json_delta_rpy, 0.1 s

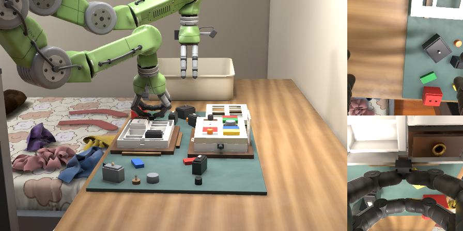R 362 189 51, 2 37 -93, -100 3 0, 3, tips 18 -10 131, 18 9 130, -18 5 130, -18 -6 129. L 472 381 149, 0 0 -100, 0 -100 0, 126, tips 18 74 147, 18 -74 147, -18 -74 147, -18 74 147. Base. Camera 495 -1186 430, -5 96 -27, 100 5 -2

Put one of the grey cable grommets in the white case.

{"right": {"position": {"x": 0.1, "y": -0.2, "z": -0.8}, "grip": 0.00}}
